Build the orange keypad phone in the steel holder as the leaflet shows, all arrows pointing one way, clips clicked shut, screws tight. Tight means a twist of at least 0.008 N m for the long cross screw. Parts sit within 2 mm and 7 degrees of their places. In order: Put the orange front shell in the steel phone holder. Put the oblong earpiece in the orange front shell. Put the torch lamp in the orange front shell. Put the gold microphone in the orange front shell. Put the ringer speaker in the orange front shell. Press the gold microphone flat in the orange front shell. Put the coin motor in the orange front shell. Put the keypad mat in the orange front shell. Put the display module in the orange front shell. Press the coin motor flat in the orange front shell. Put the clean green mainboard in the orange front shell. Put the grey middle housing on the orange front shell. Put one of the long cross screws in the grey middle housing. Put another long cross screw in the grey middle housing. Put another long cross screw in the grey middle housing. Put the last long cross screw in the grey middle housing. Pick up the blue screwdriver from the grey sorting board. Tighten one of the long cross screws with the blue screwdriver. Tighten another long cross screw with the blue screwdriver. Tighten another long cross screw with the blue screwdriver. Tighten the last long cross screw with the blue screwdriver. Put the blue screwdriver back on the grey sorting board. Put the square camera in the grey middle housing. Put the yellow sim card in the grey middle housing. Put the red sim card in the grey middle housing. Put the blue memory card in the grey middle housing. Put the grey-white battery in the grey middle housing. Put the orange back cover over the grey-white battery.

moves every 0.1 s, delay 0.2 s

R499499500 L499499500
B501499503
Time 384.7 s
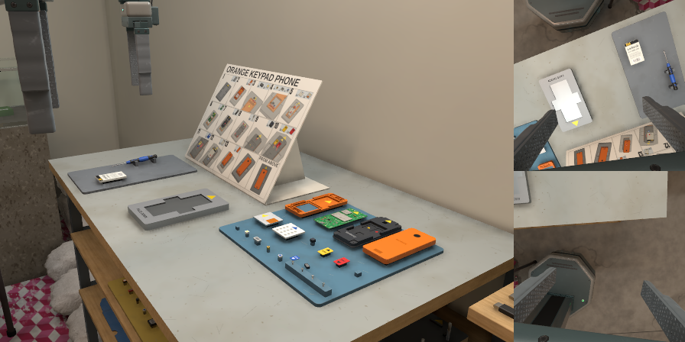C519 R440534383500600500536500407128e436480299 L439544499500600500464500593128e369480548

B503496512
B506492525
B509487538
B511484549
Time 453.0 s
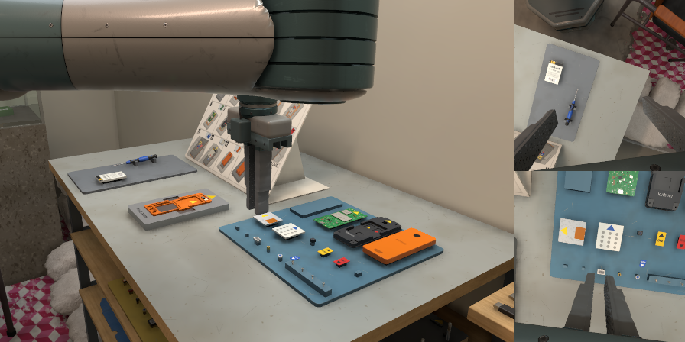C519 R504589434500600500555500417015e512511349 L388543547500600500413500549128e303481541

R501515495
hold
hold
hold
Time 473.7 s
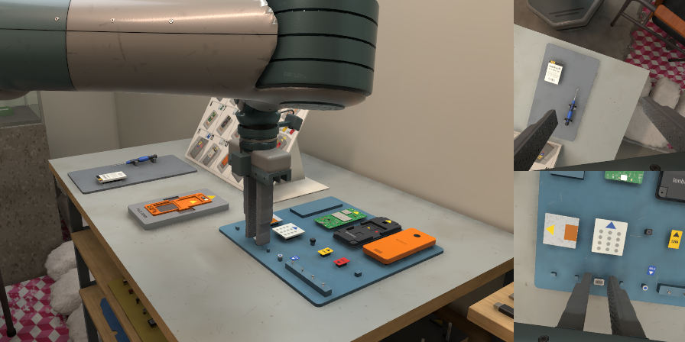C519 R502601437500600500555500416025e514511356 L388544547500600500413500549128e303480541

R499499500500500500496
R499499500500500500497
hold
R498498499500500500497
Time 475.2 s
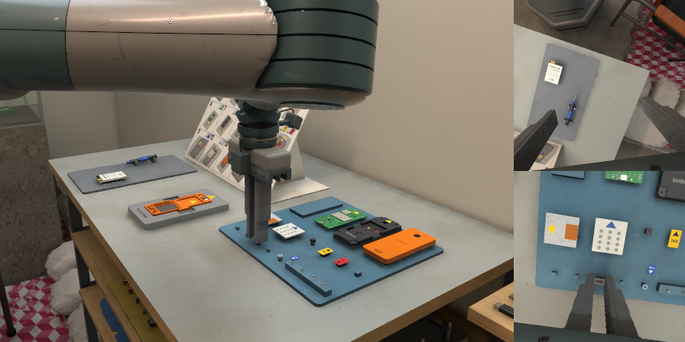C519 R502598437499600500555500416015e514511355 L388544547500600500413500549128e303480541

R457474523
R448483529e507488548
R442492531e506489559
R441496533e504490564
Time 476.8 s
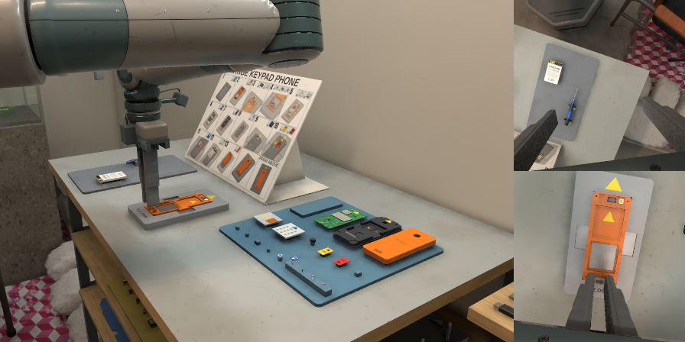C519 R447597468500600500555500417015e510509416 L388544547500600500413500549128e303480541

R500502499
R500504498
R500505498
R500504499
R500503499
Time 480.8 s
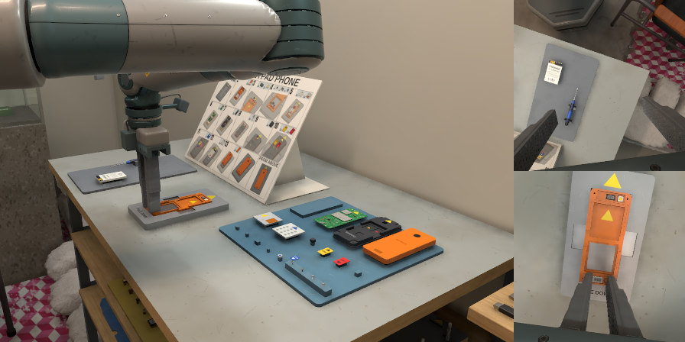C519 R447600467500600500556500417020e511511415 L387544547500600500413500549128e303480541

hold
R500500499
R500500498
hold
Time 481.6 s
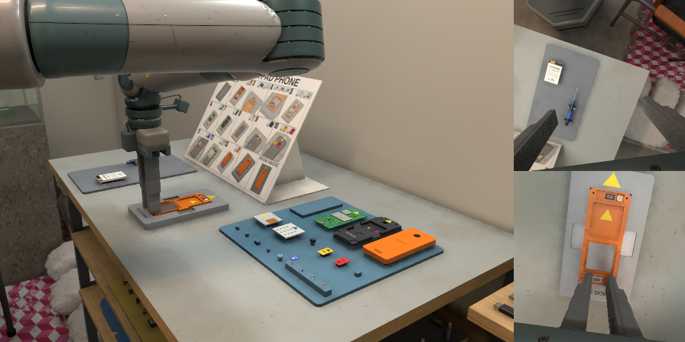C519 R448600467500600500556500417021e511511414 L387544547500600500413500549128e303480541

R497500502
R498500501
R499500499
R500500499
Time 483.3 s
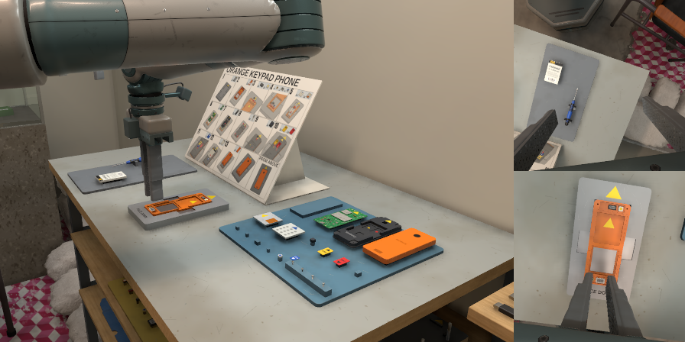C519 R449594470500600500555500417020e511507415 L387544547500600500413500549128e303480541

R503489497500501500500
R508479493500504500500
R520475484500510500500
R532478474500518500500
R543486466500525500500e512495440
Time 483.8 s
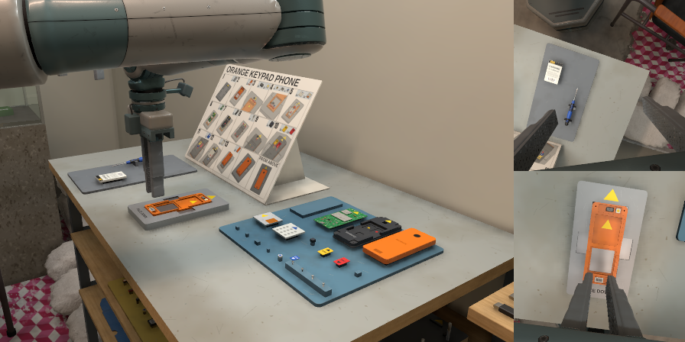C519 R450591469500600500554500416020e511505413 L387544548500600500413500549128e303480541

R549492461500530500500e511499431
R552497459500532500500e507503428
R553498458500533500497
R553499459499533500500
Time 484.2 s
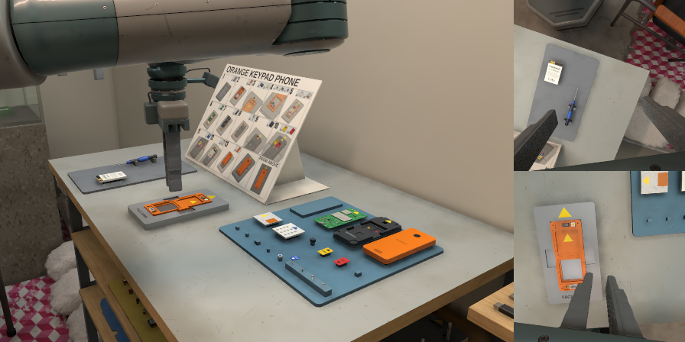C519 R466585457500600500526501403020e516503386 L388543547500600500413500549128e303480541

R552499459499533499500
R552499459499533499500
R552500459500533499500
R552501459500533499500
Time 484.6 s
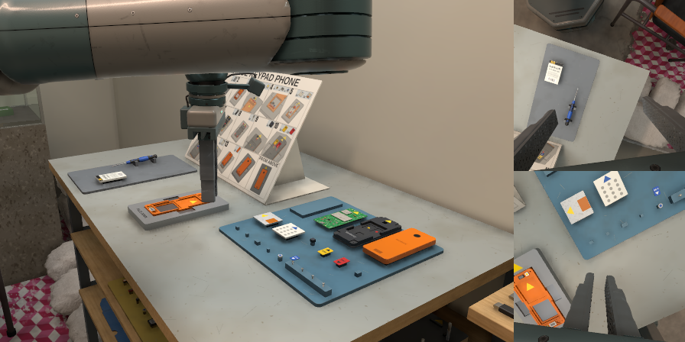C519 R482585445499600500490500400017e516506367 L388543547500600500413500549128e303480541

R551503460500532499500
R546510464499529499500
R538517470499523499500
R524523480499515499500
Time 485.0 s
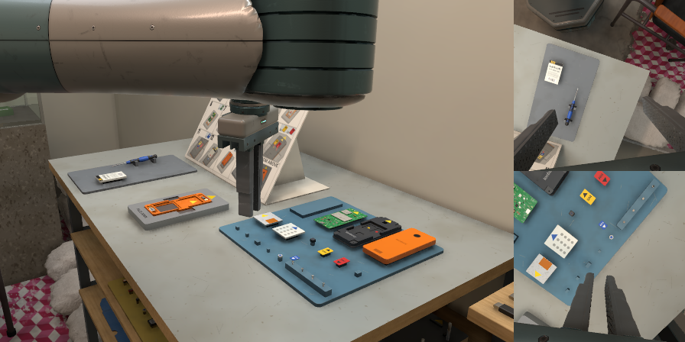C519 R503586429500600501448500415017e510511342 L388543547500600500413500549128e303480541

R512524489
R503516497500503499500
hold
R499501500
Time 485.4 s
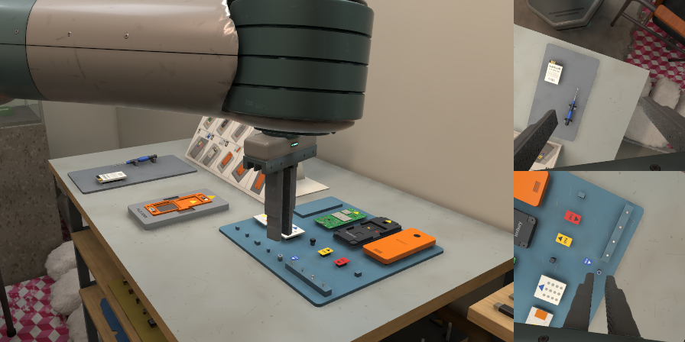C519 R512594422500600500434500425017e509513339 L388544547500600500413500549128e303480541

hold
hold
R498506499
R498512499
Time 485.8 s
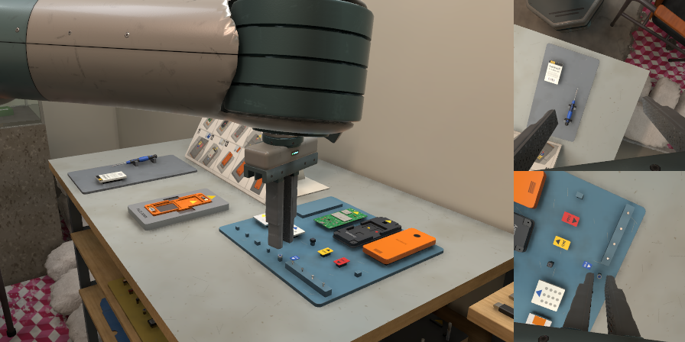C519 R512595422500600500433500425017e509513339 L388544547500600500413500549128e303480541

R498516499
R499514500
R499509500
hold
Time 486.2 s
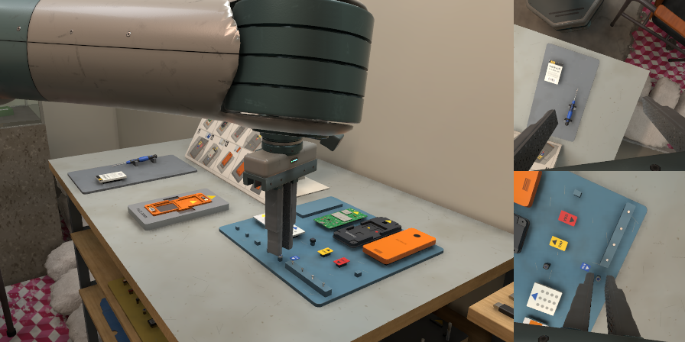C519 R512600422500600500433500425017e509514339 L388543547500600500413500549128e303480541

hold
hold
R499498500500500500497
R499498500500500500496
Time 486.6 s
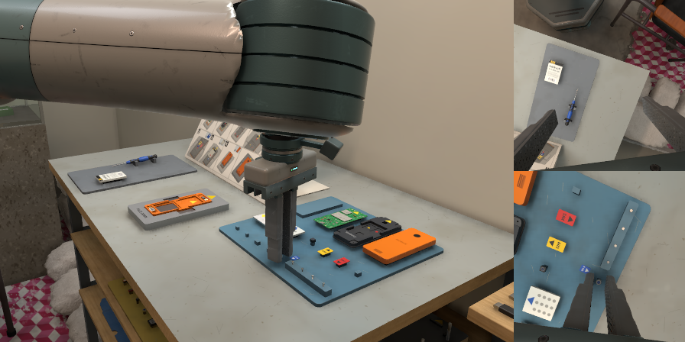C519 R512602422500600500433500425017e509514340 L388543547500600500413500549128e303480541

hold
R499499499500500500497
hold
R499499499500500500497
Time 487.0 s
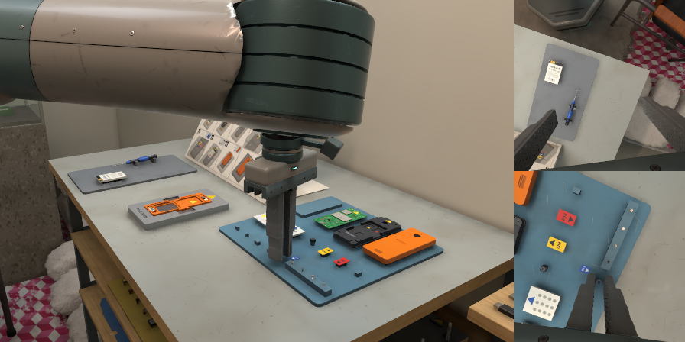C519 R512602422500600500433500425010e509514340 L388544547500600500413500549128e303480541

hold
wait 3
R497487501
R494475503
R485464510e503492506
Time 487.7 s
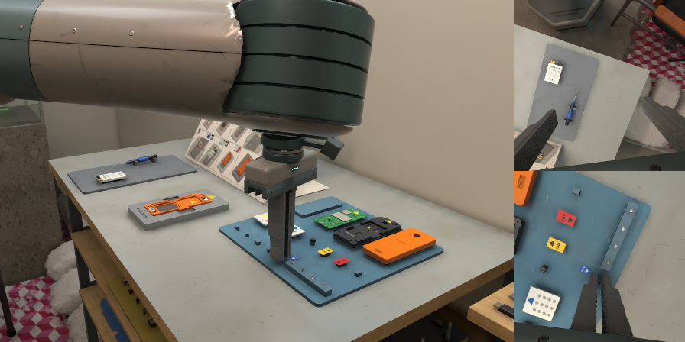C519 R512602422500600500433500425007e509514339 L388544547500600500413500549128e303480541

R474463517e506490515
R460470526e511488529 Le502499500
R450482533e514488543
R445491537
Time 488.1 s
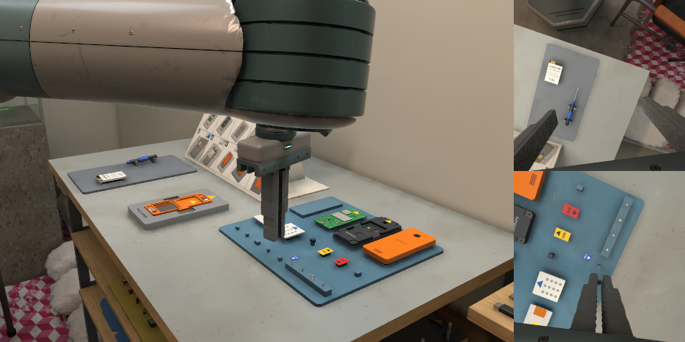C519 R506590426500600500433500425007e510511343 L388543547500600500413500549128e303480541

R443495538
R442498538
R442499538e509492569
R442499538e505491572 Le502504501
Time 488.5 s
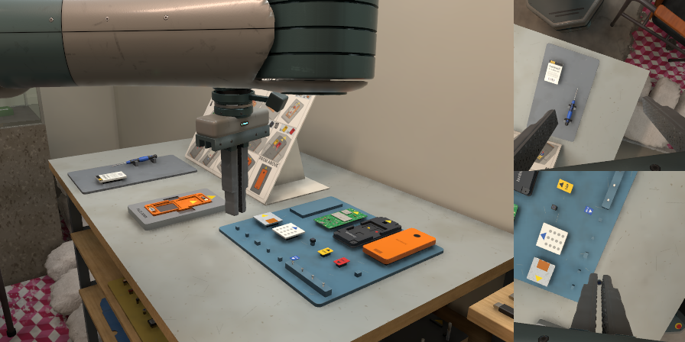C519 R488587439501600500433500425007e515507363 L388544547500600500413500549128e303480541

R442499538e501491575
R442501538e496494577
R443504537e491498578
R450512532e490505567
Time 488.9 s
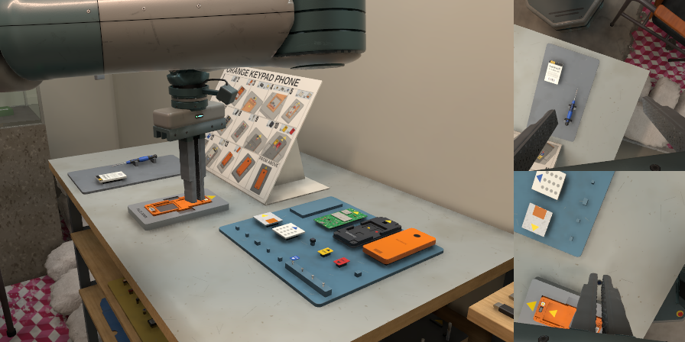C519 R468587452501600499433500426007e516504389 L388543547500600500413500549128e303480541

R460519526e489510555
R475524516
R487524507
R496516502
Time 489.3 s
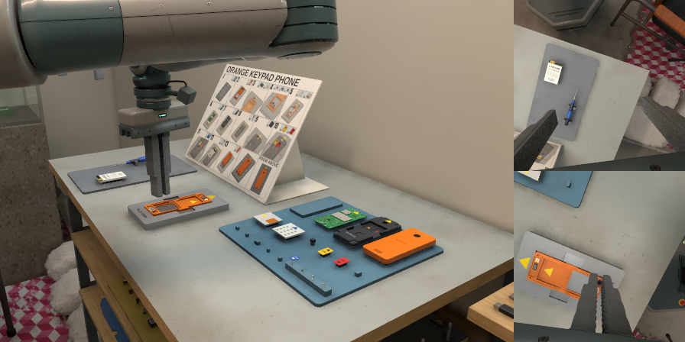C519 R451592464501600499433500425007e512506410 L387544548500600500413500549128e303480541

R499508499
hold
hold
hold
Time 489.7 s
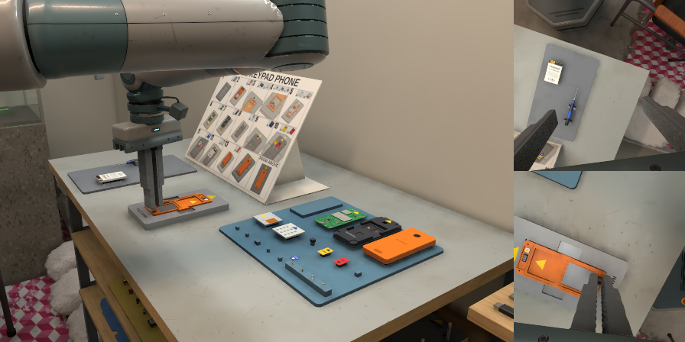C519 R449597465500600500433500426007e512509412 L388543547500600500413500549128e303480541

R499502500
R499504499
R499505499
R499504499
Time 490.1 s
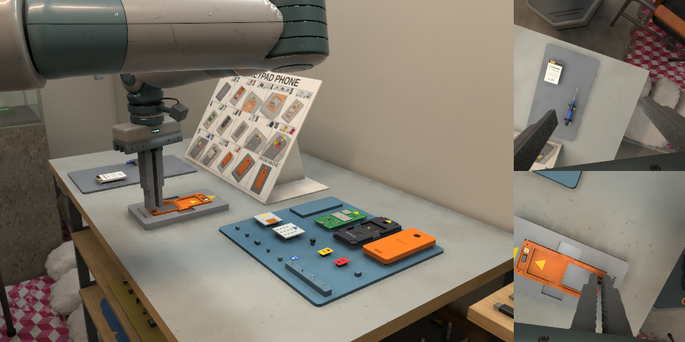C519 R449598465500600500433500425007e512510412 L387544547500600500413500549128e303480541

R499503500
R499502500
hold
hold
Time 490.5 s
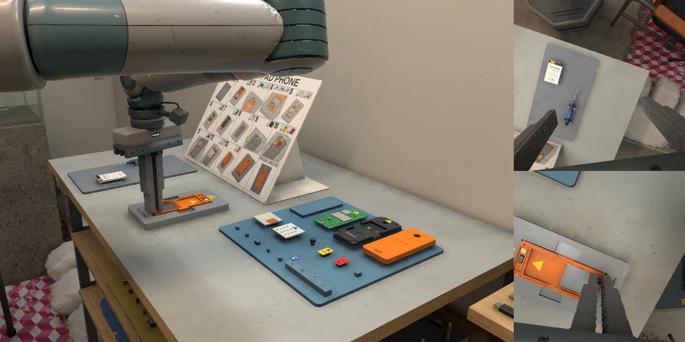C519 R449600465500600500433500425007e512511412 L387544547500600500413500549128e303480541

hold
hold
R500499498
hold
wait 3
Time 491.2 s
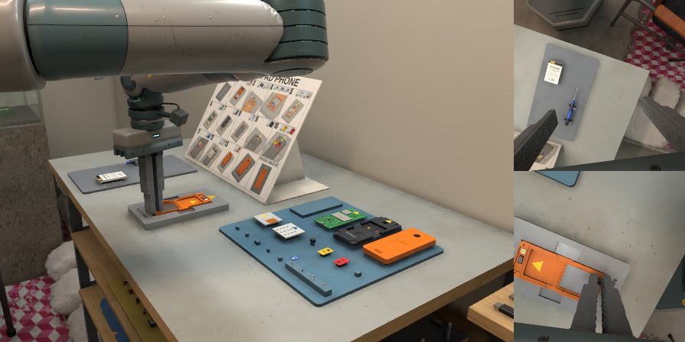C519 R449600465500600500433500425007e512511412 L387544547500600500413500549128e303480541

R499500500500500500507
hold
hold
R499499499
R499495499
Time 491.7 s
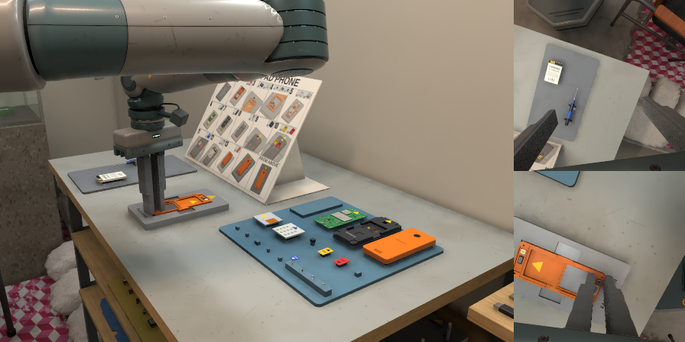C519 R449600465500600500433500425014e512511412 L387544547500600500413500549128e303480541

R499489499
R501484498
R504482495
R505485494
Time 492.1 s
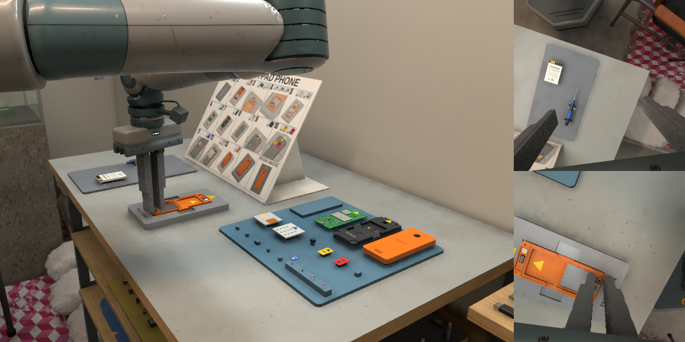C519 R449597465500600500433500425014e512510411 L387544547500600500413500549128e303480541

R504491495
hold
hold
hold
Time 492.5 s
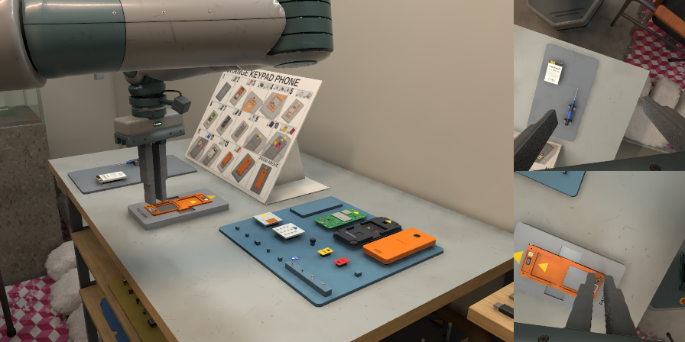C519 R451594463500600500433500425014e513508408 L387543547500600500413500549128e303480541

R504489498500499500500
R511480496501496500503e502486486
R525476492501487500500
R539479487500478500509
R552486484500470500500
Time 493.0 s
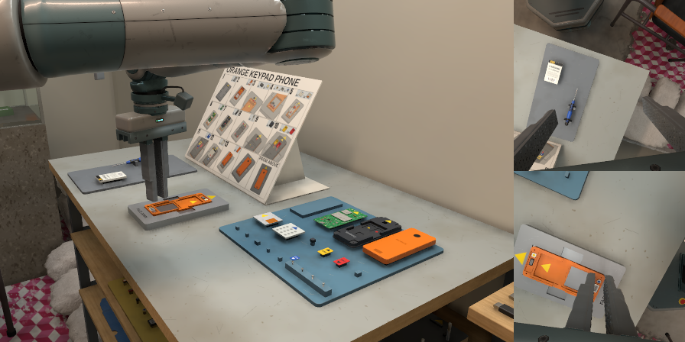C519 R453590463500600500436500424017e514504403 L387544548500600500413500549128e303481541

R560493483500465500508
R563497482500462499500e504504447
R564499482500461499508e501501453
R564499481500461499500
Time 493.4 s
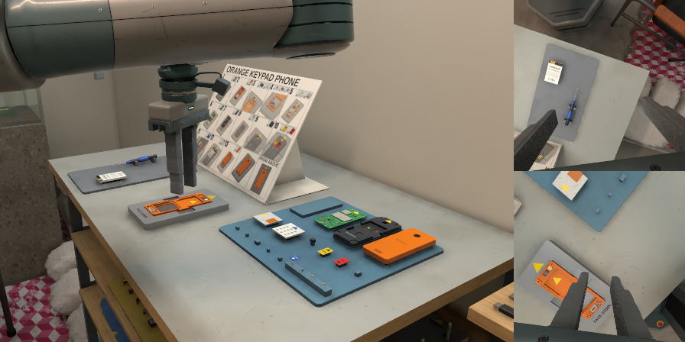C519 R472586457499600501467500406034e516504383 L388543547500600500413500549128e303481541

R564499481500462499508
R564500481500462499500
R563502482500462499503
R557509483499465499500
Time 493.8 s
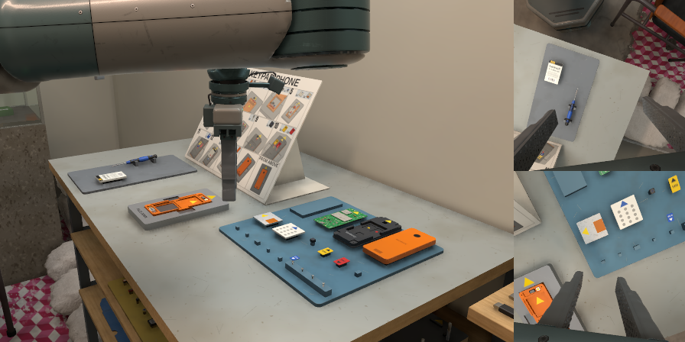C519 R495585451499600501513501401050e516506368 L388544547500600500413500549128e303481541

R547515486500471498500
R531521491500481498500
R515522496500490498500e501504504
R504516498500496499500
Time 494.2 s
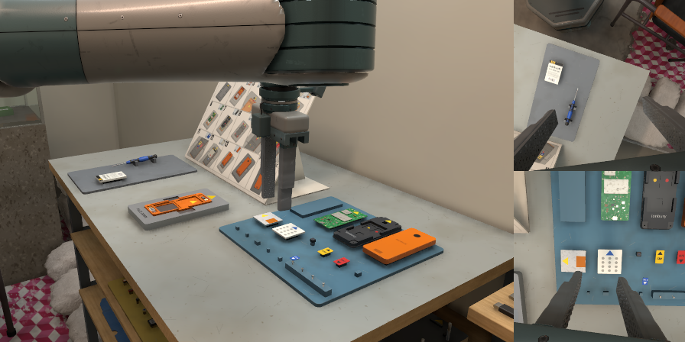C519 R514589446499600500551501414053e515509361 L388543547500600500413500549128e303481541

R500508500
hold
hold
hold
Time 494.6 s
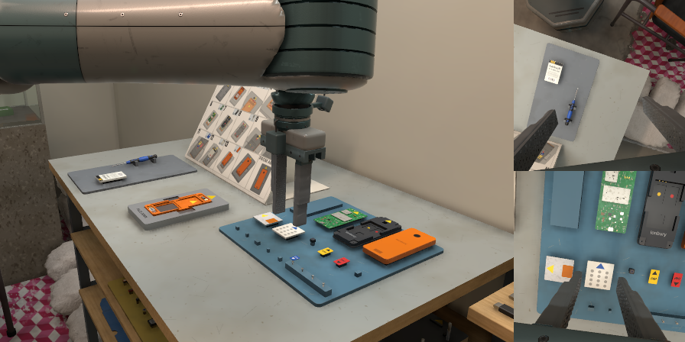C519 R517595445500600500555500417053e515509362 L388544547500600500413500549128e303480541

hold
hold
R499498500
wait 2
R498505500
R498512500
R498516500
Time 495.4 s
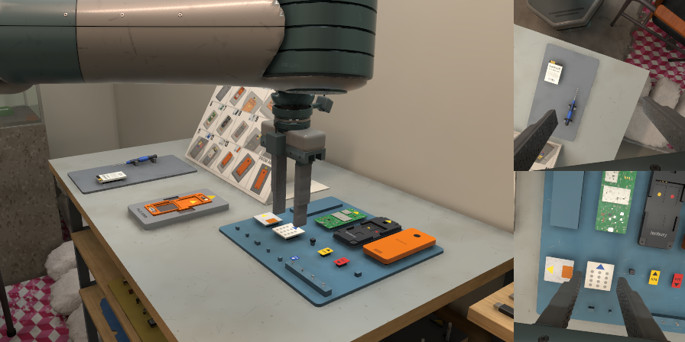C519 R517595445500600500555500417053e515509362 L388543547500600500413500549128e303480541

R499515500
R499509500
hold
hold
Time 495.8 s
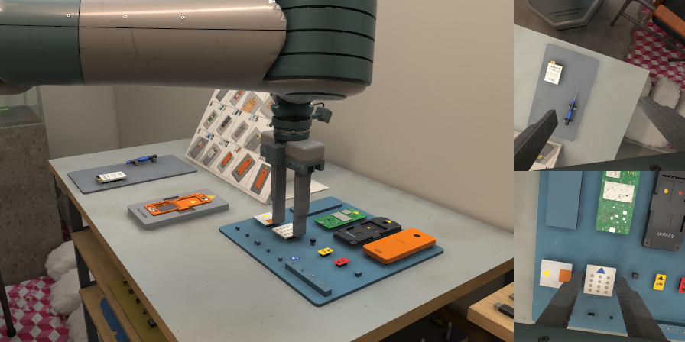C519 R517600446500600500555500417053e515510363 L388544547500600500413500549128e303480541

hold
R498499500500500500497
hold
R499499500500500500497
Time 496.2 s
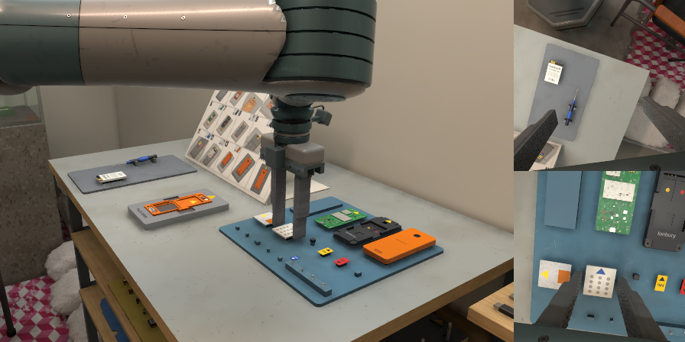C519 R517601445500600500555500417050e515511363 L388543547500600500413500549128e303480541

hold
R499498499500500500497
hold
R498498500500500500497
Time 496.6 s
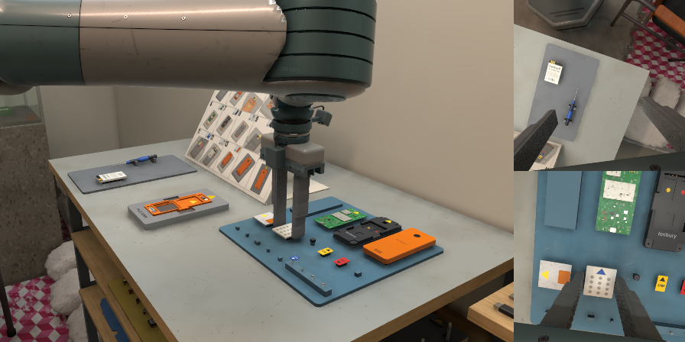C519 R517601446500600500555500417044e515511363 L388544547500600500413500549128e303480541

hold
hold
hold
R498488500
R495478501
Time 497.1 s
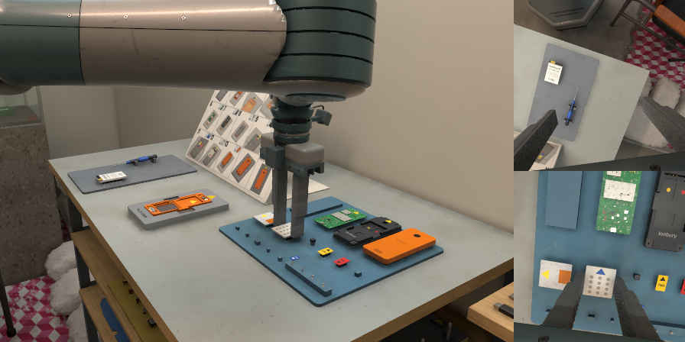C519 R517601446500600500555500417043e515511363 L388544547500600500413500549128e303480541

R486468505
R474467510
R461472517
R450482521e503490531
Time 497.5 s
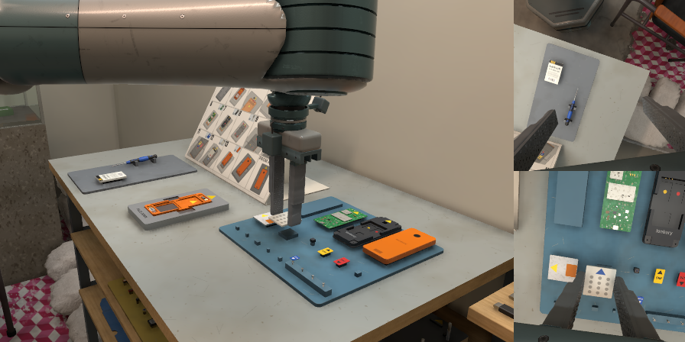C519 R513592447500600501555501417043e515509363 L388543547500600500413500549128e303480541

R444490524
R441495525
R441498524
R440499524
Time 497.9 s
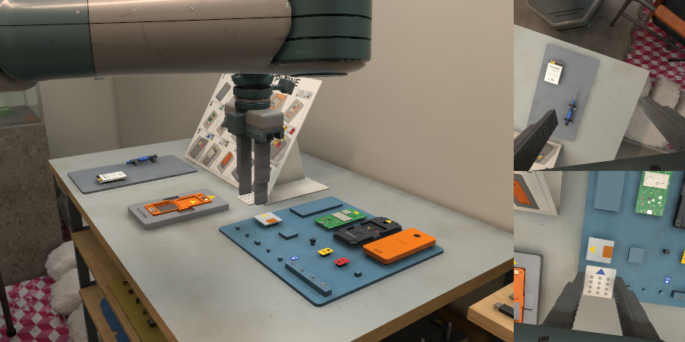C519 R497588454500600500555500417043e516506370 L388544547500600500413500549128e303480541

R441499524
R441499525500500500500e495496557
R441501525e493496558
R443505524e489499560
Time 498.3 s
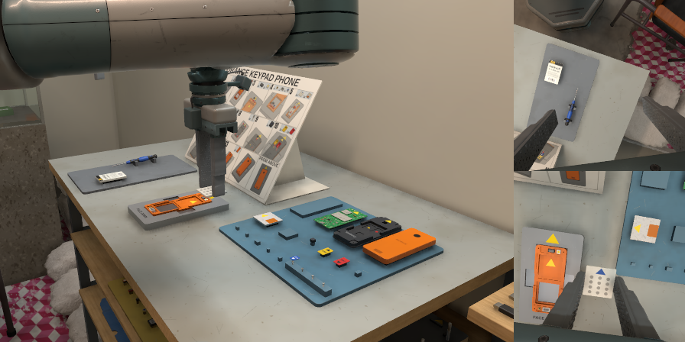C519 R474588464500600500555500417043e516505391 L388543547500600500413500549128e303480541

R451512520e489507551
R461518516e490512541
R476522509e494514525
R489521504e496514514
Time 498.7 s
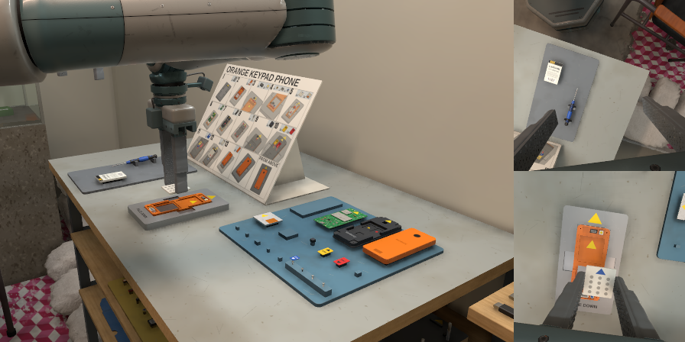C519 R457591471501600500555499417043e512506410 L387544548500600500413500549128e303480541

R497514500e499510504
R499507499e500505501
hold
hold
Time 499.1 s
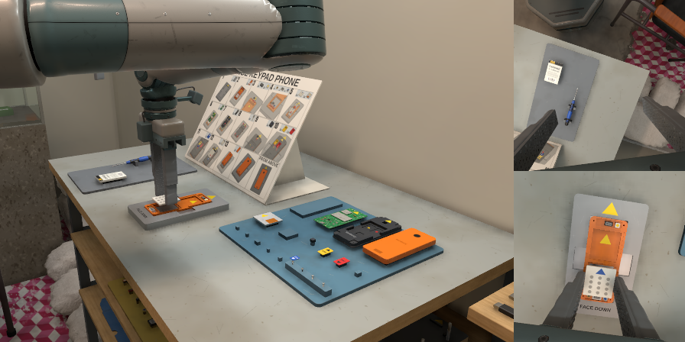C519 R454597473500600500555500417043e511510413 L388544547500600500413500549128e303480541

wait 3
R500500499
hold
R500500499
hold
hold
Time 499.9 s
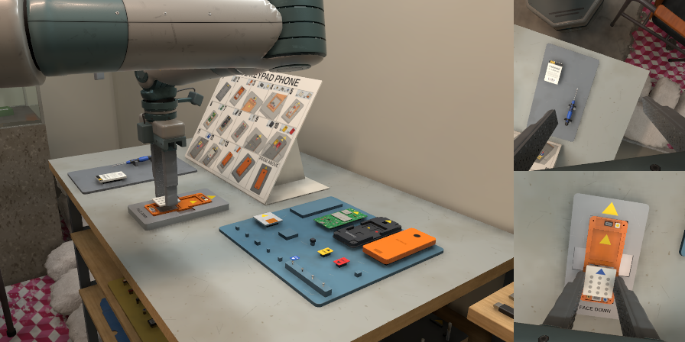C519 R454598473500600500555500417043e511510413 L387544547500600500413500549128e303480541

R500502499
R500504499
R500505499
R500504499
R499503499
R499502499
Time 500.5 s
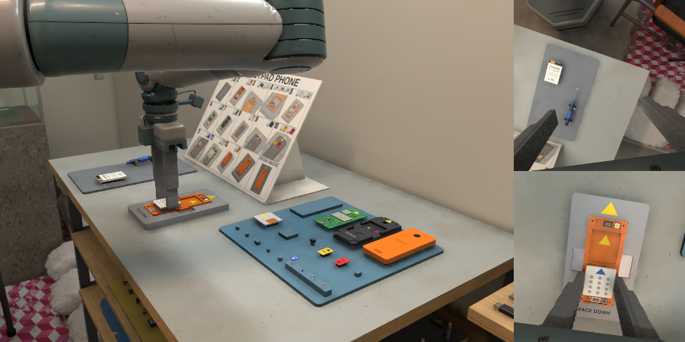C519 R455599472500600500555500417043e511510413 L387544547500600500413500549128e303480541

hold
hold
hold
hold
